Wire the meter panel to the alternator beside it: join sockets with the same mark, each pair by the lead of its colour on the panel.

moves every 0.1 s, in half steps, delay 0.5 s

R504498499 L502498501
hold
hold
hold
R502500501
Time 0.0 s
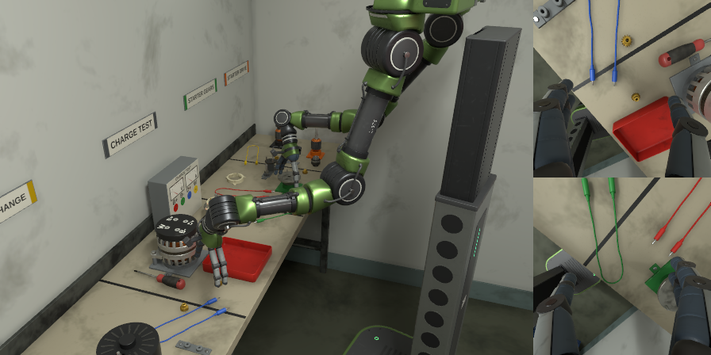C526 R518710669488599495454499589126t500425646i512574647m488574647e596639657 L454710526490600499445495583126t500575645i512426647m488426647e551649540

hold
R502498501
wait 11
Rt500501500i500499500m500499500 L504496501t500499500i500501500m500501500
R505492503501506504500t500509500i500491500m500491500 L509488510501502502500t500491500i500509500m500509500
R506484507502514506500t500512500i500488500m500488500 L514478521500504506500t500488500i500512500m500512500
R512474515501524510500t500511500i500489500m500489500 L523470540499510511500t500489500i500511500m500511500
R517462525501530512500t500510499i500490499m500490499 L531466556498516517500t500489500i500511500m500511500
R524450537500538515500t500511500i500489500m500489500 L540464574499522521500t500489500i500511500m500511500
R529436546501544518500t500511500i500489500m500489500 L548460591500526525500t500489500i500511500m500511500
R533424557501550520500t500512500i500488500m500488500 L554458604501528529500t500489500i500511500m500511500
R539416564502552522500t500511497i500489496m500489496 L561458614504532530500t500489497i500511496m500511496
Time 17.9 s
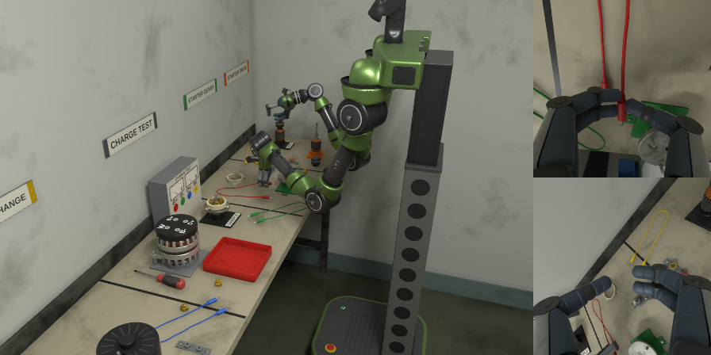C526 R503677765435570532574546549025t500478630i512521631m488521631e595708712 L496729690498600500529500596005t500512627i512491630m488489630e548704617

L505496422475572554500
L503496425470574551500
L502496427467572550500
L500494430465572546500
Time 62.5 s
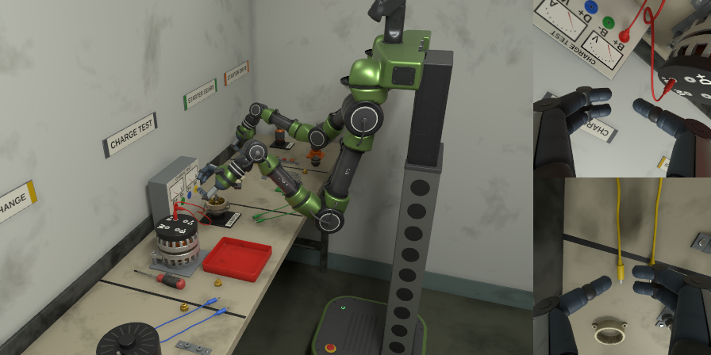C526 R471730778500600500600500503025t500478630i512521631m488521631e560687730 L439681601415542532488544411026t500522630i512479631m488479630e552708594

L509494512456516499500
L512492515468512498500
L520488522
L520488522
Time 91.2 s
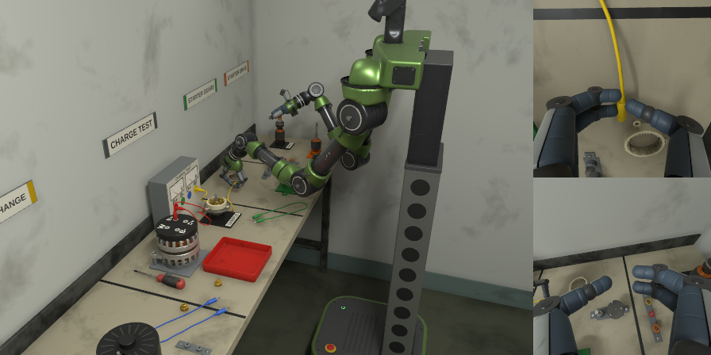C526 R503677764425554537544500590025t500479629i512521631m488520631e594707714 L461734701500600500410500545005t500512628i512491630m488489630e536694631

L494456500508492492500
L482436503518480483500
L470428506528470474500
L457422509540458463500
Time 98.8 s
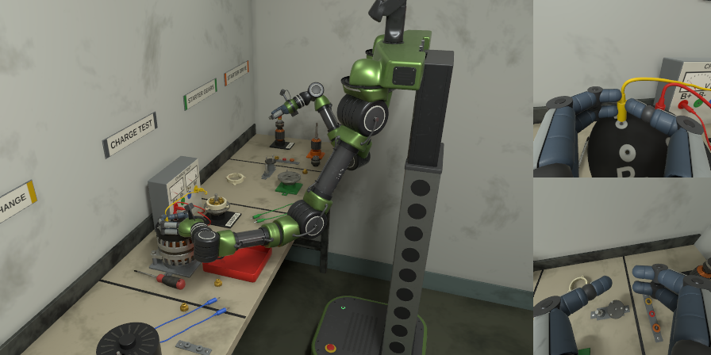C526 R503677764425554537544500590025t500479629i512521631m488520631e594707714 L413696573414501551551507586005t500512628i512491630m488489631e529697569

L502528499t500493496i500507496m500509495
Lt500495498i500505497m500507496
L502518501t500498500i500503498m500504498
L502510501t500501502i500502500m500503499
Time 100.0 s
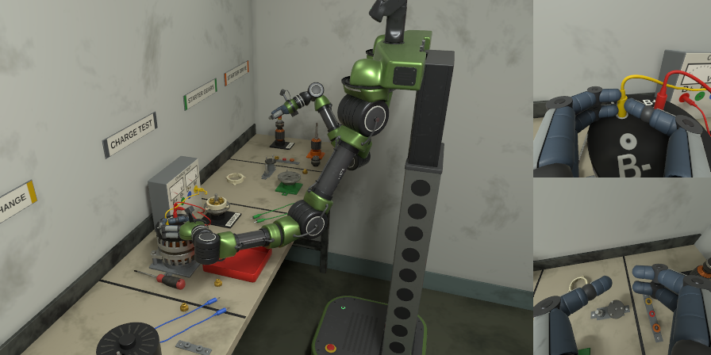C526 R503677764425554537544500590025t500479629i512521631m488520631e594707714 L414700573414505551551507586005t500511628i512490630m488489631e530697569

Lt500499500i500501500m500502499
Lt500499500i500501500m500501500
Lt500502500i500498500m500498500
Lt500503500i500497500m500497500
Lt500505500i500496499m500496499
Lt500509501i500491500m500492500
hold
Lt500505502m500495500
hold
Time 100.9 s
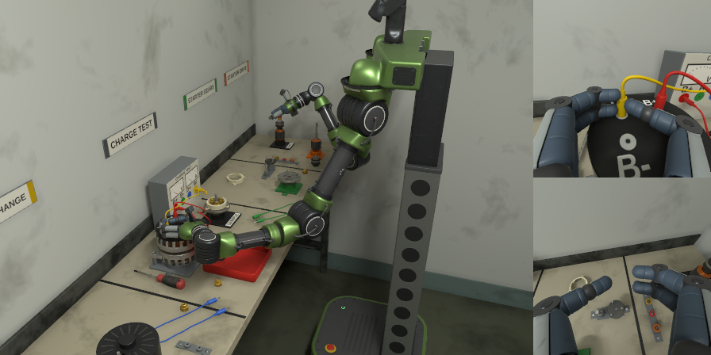C526 R503677764425554537544500590025t500479629i512521631m488520631e594707714 L414700573414505551551507586006t500512627i512490631m488488631e530697569

hold
L508492498
L516482492
L529466484
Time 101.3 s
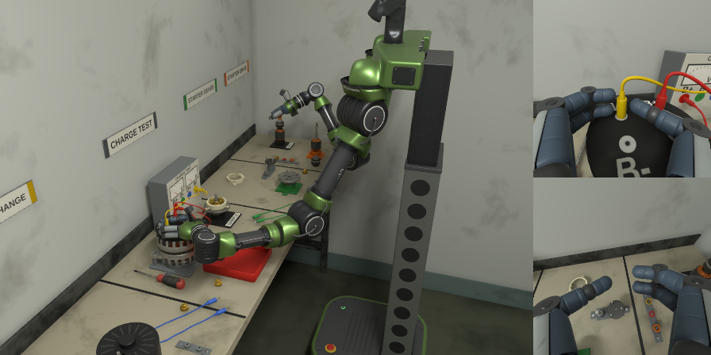C526 R503677764425554537544500590025t500479629i512521631m488520631e594707714 L414700573414505551551507586021t500520628i512482630m488481631e530697570

L542452477
L549450483498498494500
L557460496497490482500
L565474518496484470500
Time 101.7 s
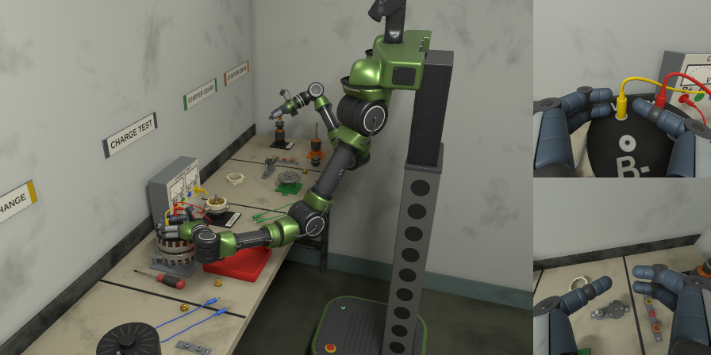C526 R503677764425554537544500590025t500479629i512521631m488520631e594707714 L414699573414505551551507586025t500522630i512480630m488479631e530697570

L576488544496478462500
L583498563497474457500
L587506574496472453500
L588512578496472452500
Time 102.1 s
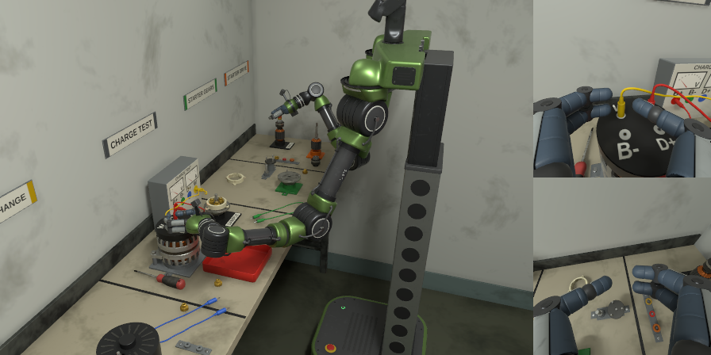C526 R503677764425554537544500590025t500479629i512521631m488520631e594707714 L421692569413507550550506586025t500522630i512480630m488479631e534699569

L585516581496472452500
L581520580496472452500
L574524580495472450500
L571528581497472449500
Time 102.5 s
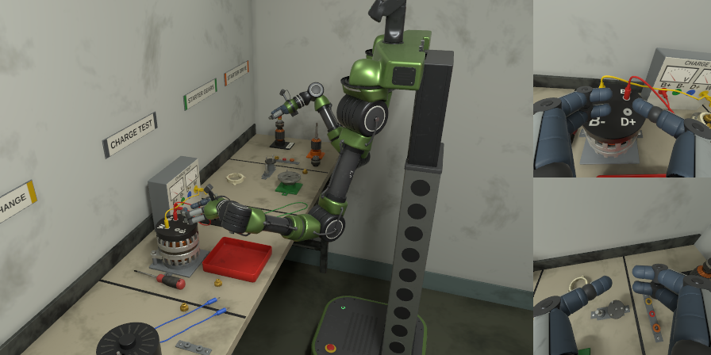C526 R503677764425554538544500590025t500479629i512521631m488520631e594707714 L435690577412530536537498593025t500522630i512480630m488479631e546705577

L566532580499472449500
L562536581501470448500
L558540582503470448500
L555544583505468449500
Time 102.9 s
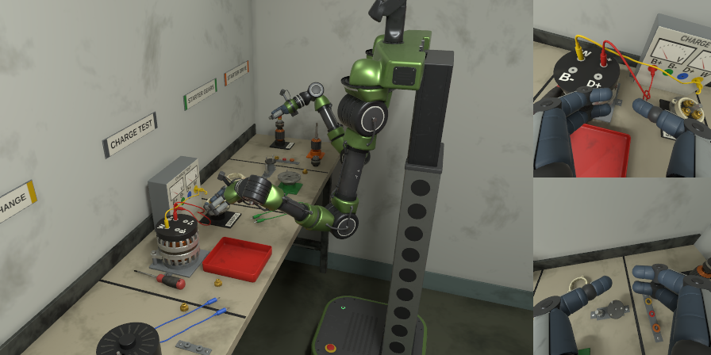C526 R503677764425554538544500590025t500479629i512521631m488520631e594707714 L450694591420557519518492598025t500522630i512480630m488479631e559709587

L553548583505468449500
L550550582506468453500
L545550579507468455500
L542548574508470461500
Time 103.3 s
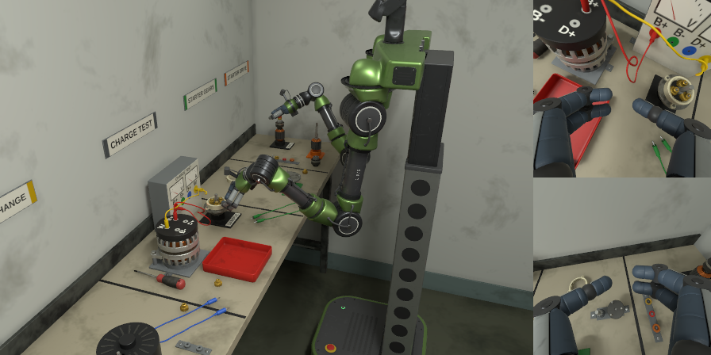C526 R503677764425554537544500590025t500479629i512521631m488520631e594707714 L462701606441580505497491600025t500522630i512480630m488479631e564710591

L538546569507474465500
L536542561507476471500
L530536552506478476500
L525532539505482478500
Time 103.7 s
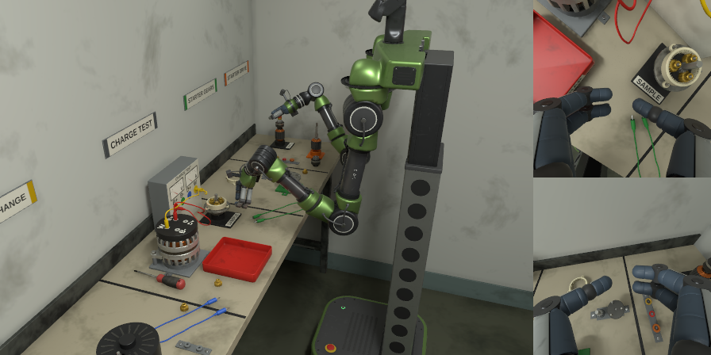C526 R503677764425554537544500590025t500479629i512521631m488520631e594707714 L472711621468595499474492596025t500522630i512480630m488479631e563710593

L518526528504484483500
L513518517503488487500
hold
hold
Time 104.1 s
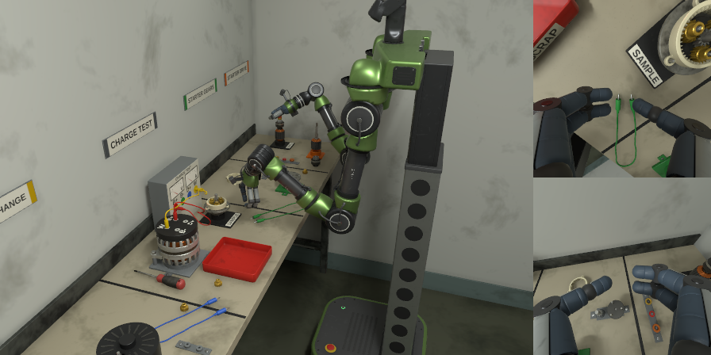C526 R503677764425554537544500590025t500479629i512521631m488520631e594707714 L479719633489599499457496590025t500522630i512480630m488479631e562710595

hold
L501500498
hold
B500502500
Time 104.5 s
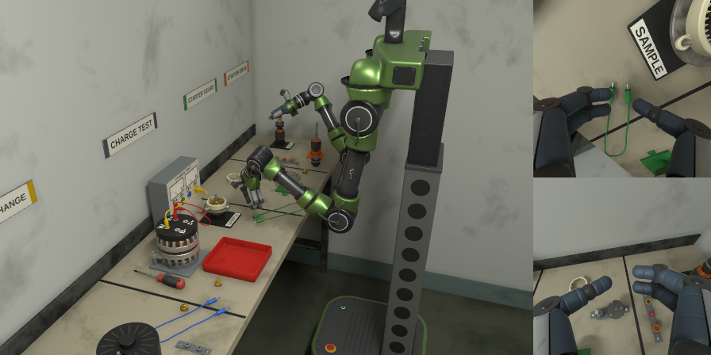C526 R503677764425554537544500590025t500479629i512521631m488520631e594707714 L482724639500600500448500585025t500522630i512480630m488479631e562710596

B499508500
B498516500
B498525499
B497533499
B496540499
B495547499
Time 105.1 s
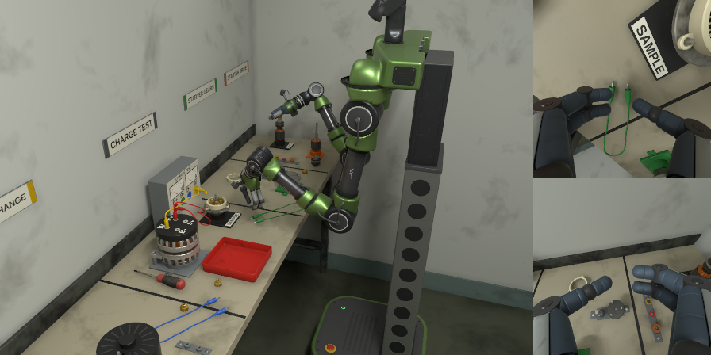C526 R503677764425554537544500590025t500479629i512521631m488520631e594707714 L482724638500600500448500585025t500522630i512480630m488479631e562710596

B494553498
B494557498
B493561499
B493565499
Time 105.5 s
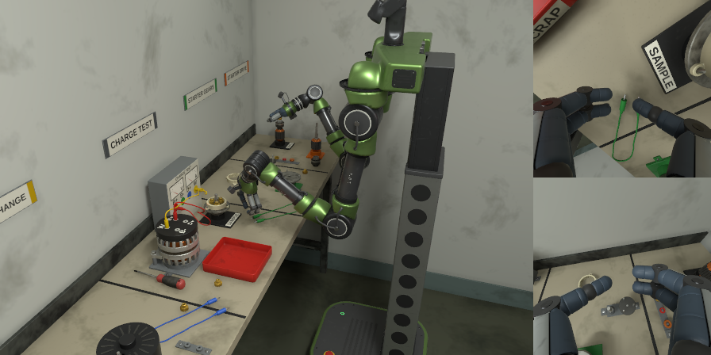C526 R501677755425554537544500590025t500479629i512521631m488520631e592707704 L480724629500600500448500585025t500522630i512480630m488479631e559710586

B493568498
B493569498
B493569498
B493568498
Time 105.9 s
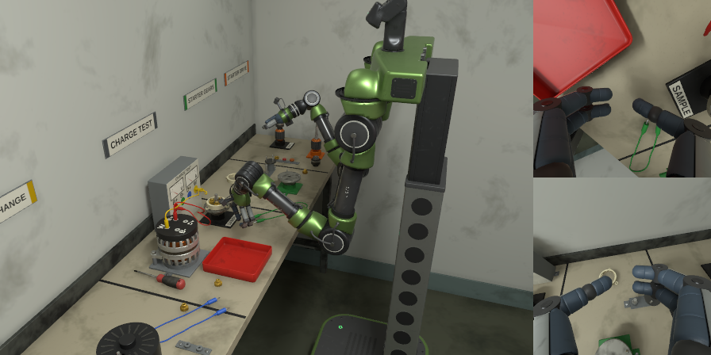C526 R495677730425554538545500589025t500479629i512521631m488520631e587707682 L473724604500600500448500586025t500522630i512480630m488479631e553710564

B493566498
B493563498
B494558499
L502498501 B494553499
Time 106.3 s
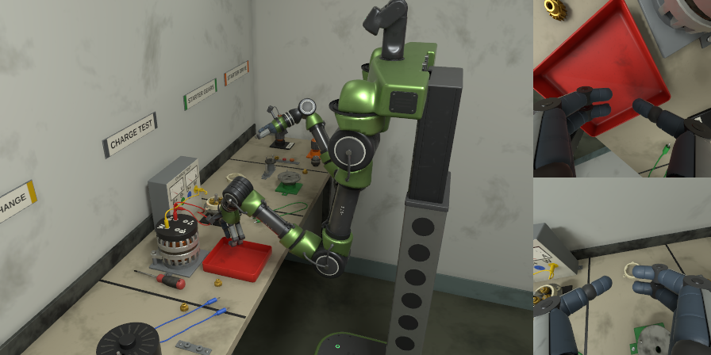C526 R487677701425554538545500589025t500479629i512521631m488520631e579707653 L465724575500600500449500586025t500522630i512480630m488479631e545710536

B495548499
B496542499
B497535499
B497527499
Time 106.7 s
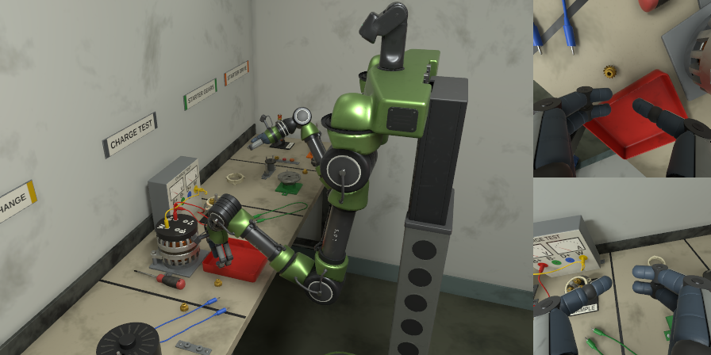C526 R481677673426554539546500589025t500479629i512521631m488520631e572707625 L457724548500600500449500586025t500522630i512480630m488479631e537710508

B498518499
B499510500
hold
hold
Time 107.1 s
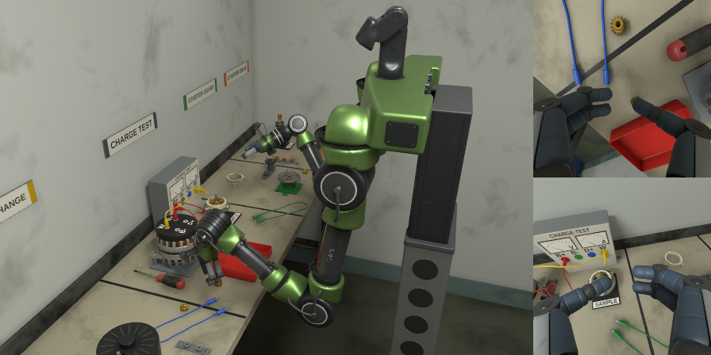C526 R475677654426554539546499589025t500479629i512521631m488520631e566707604 L452724529500600501450500586025t500522630i512480630m488479631e531710487

hold
hold
hold
L504512493
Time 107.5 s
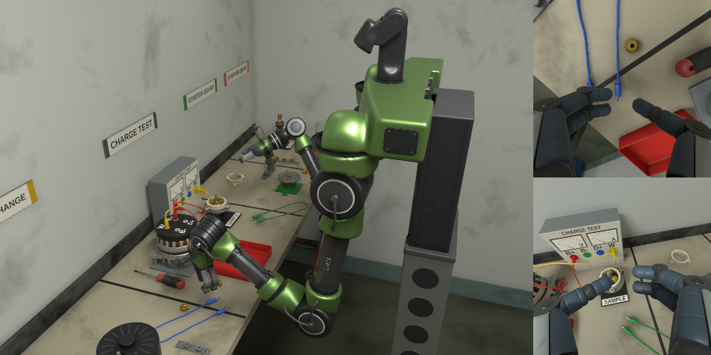C526 R474677647426554539546499589025t500479629i512521631m488520631e564707595 L450724522500600501450500586025t500522630i512480630m488479631e529710478

L510524491502498499500
L514532490500496500500
L514528490
L509516494498496501500
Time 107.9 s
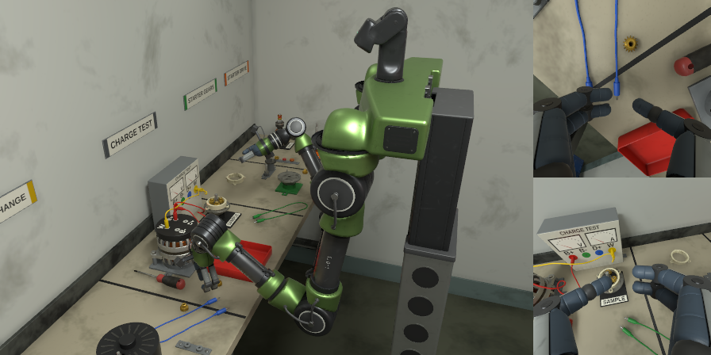C526 R474677648426554539546500589025t500479629i512521631m488520631e564707595 L450724523500600500450500586025t500522630i512480630m488479631e529710479

hold
L501502498
hold
hold
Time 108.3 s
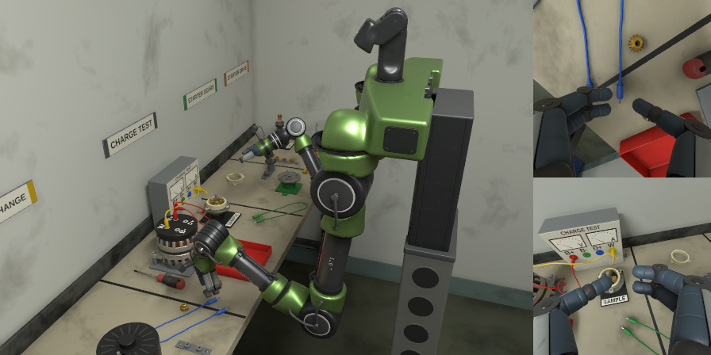C526 R474677648426554539546500589025t500479629i512521631m488520631e564707595 L451727522500600501449499586025t500522630i512480630m488479631e532710477

hold
L502498499
hold
hold
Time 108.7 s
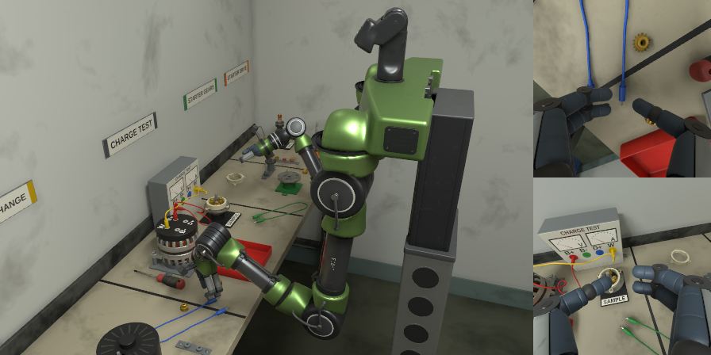C526 R474677648426554539546500589025t500479629i512521631m488520631e564707595 L452730521500600500447500585025t500522630i512480630m488479631e534710476

L502510499
L504524501502502499500
L504538501
L502542501
L502540499
L502534499
L502526499
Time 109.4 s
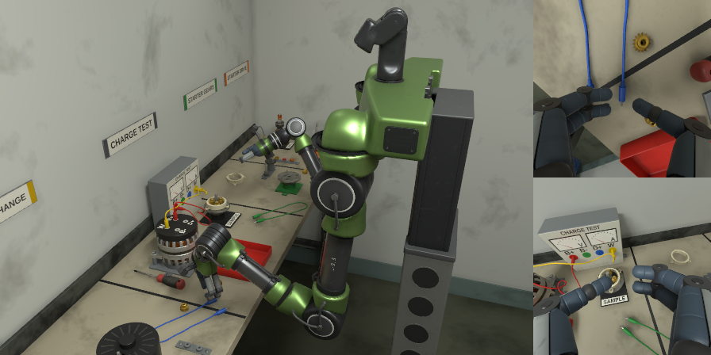C526 R474677648426554539546500589025t500479629i512521631m488520631e564707595 L452731521500600500447500585025t500522630i512480630m488479631e534710476

L502520499
L502514499
L502510499
hold
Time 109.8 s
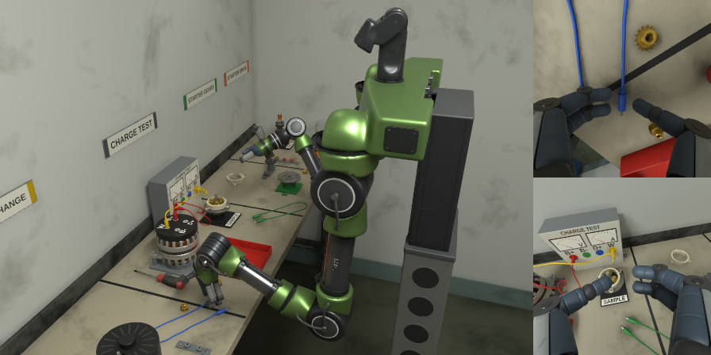C526 R474677648426554539546500589025t500479629i512521631m488520631e564707595 L453738522500600501448500585025t500522630i512480630m488479631e537711475

hold
hold
Lt500496501i500505500m500505500
hold
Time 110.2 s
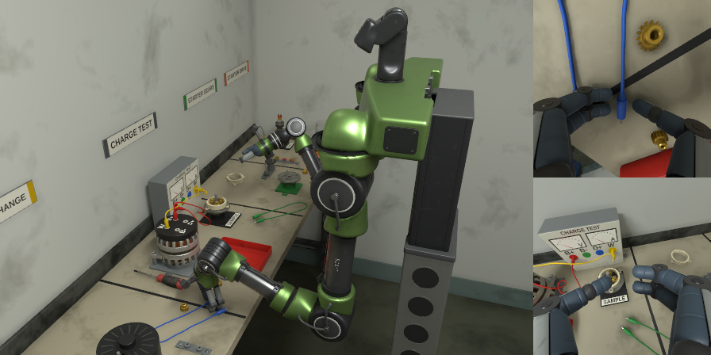C526 R474677648426554539546500589025t500479629i512521631m488520631e564707595 L453742522500600501448499585025t500521629i512480630m488479631e538711475

Lt500496501i500505500m500505500
Lt500496501i500505500m500505500
Lt500496501i500505500m500505500
Lt500496501i500505500m500505500
Lt500496501i500505500m500505500
Lt500501500i500505500m500500499
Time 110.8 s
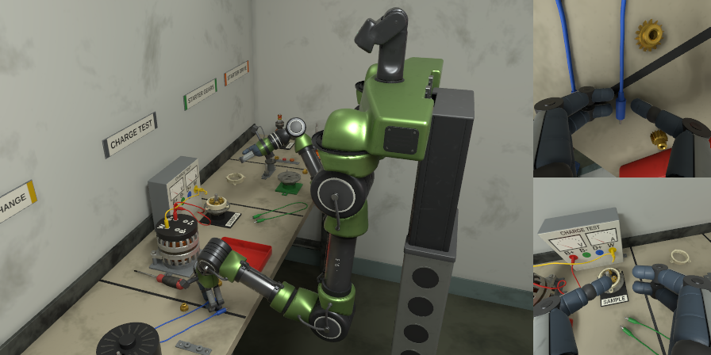C526 R474677648426554539546500589025t500479629i512521631m488520631e564707595 L452742522500600501448499585019t500518629i512483631m488482631e538711475

Lt500497498i500502498m500503498
Lt500493495i500504496m500506496
Lt500489494i500506496m500509496
Lm500508496
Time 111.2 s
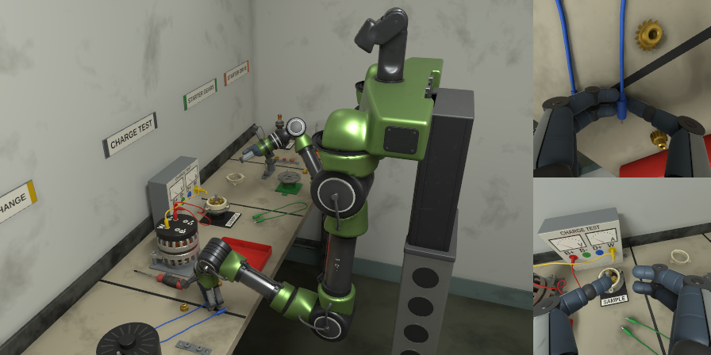C526 R474677648426554539546500589025t500479629i512521631m488520631e564707595 L452742522500600501448499585009t500514629i512488631m488487631e538711475

L503498497
L501492498
L501480498i500507496
L501468498
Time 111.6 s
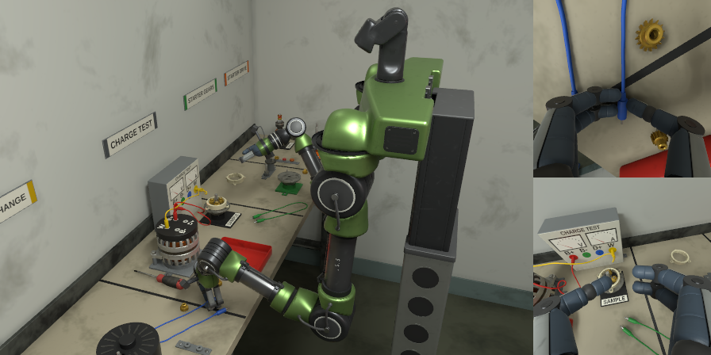C526 R474677648426554539546500589025t500479629i512521631m488520631e564707595 L453742522500600501448499585007t500513628i512490630m488489630e538711475

L501456498
L501446498
L501452498
L502470499
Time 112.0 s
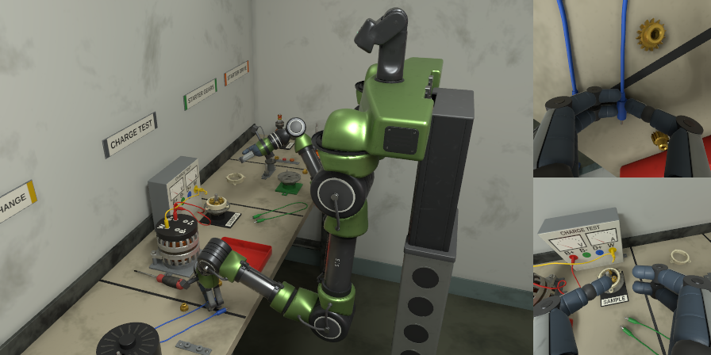C526 R474677648426554539546500589025t500479629i512521631m488520631e564707595 L453742522500600501448500585005t500512627i512490630m488489630e538711475

hold
hold
hold
hold
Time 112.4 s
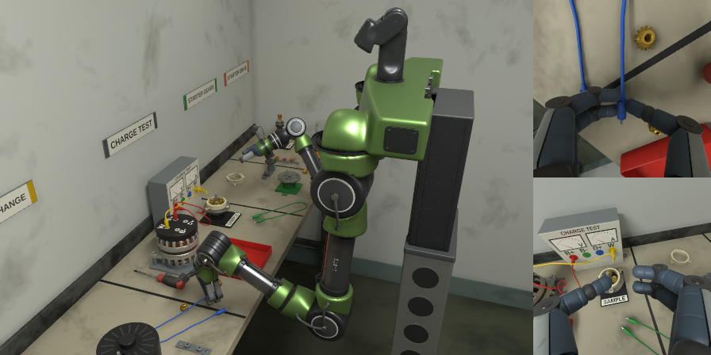C526 R474677648426554539546500589025t500479629i512521631m488520631e564707595 L453735522500600501448499585005t500512627i512490630m488489631e536710475

hold
L499500498
hold
hold
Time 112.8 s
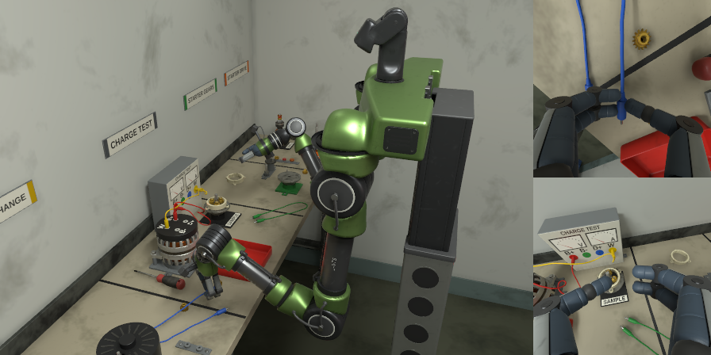C526 R474677648426554539546500589025t500479629i512521631m488520631e564707595 L453731522500600501448500585005t500512627i512490630m488489631e535710476

L501500498
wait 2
L502482499
L501464504501502502500
L502440508502508506500
L503424512504514509500
L504404515510522514500
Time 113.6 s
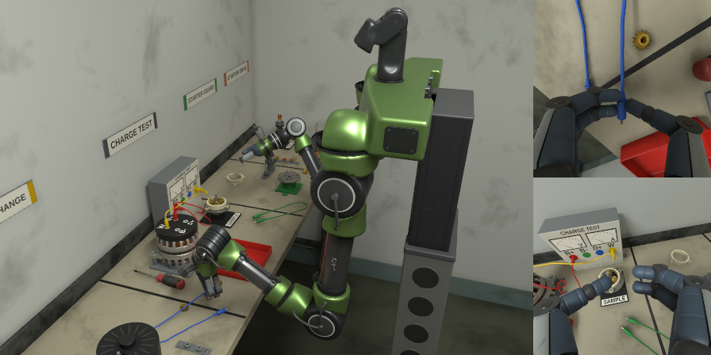C526 R474677648426554539546500589025t500479629i512521631m488520631e564707595 L453731522500600501448500585005t500512627i512490630m488489631e535710476

L503388520513528519500
L504374522514532523500
L503366526515534525500
L501362529515538525500
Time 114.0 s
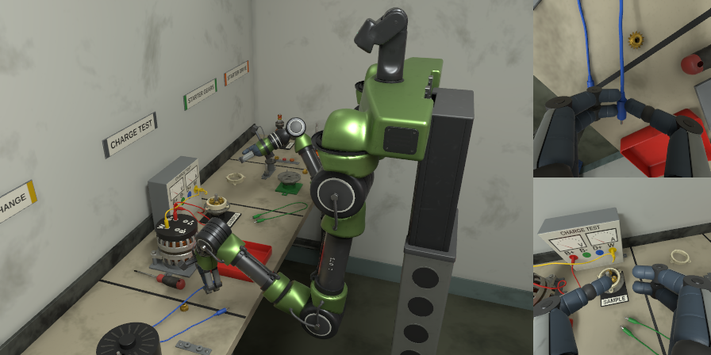C526 R474677648426554539546500589025t500479629i512521631m488520631e564707595 L453724523498600501450498587005t500512627i512490630m488489631e533710477

L500362531515540527500
L500366531516544529500
L500370533514546531500
L499374535513548534500
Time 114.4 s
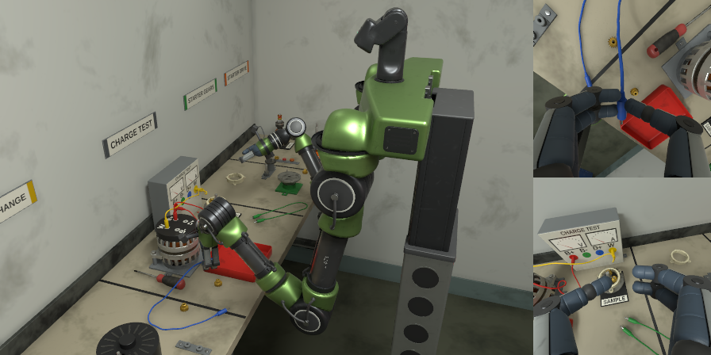C526 R474677648426554539546500589025t500479629i512521631m488520631e564707595 L453703527487599510467486593005t500512627i512490630m488489631e526709480

L496380540514550538500
L493392543513552542500
L491406546512552546500
L486428551509550551500
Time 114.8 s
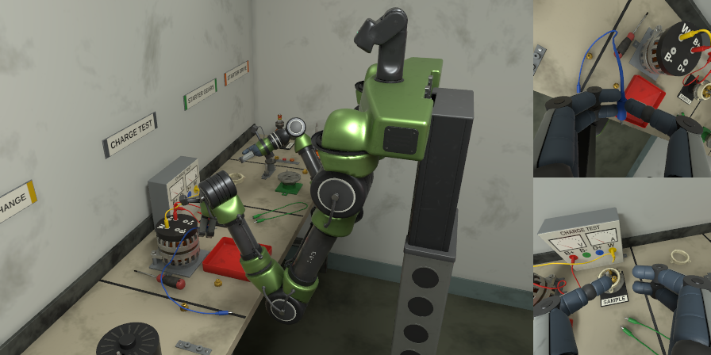C526 R474677648426554539546500589025t500479629i512521631m488520631e564707595 L452679533474593525496473596005t500512627i512490630m488489631e511706485

L484450556508546556500
L479482561507536560500
L475510562505526561500
L471540563507514560500
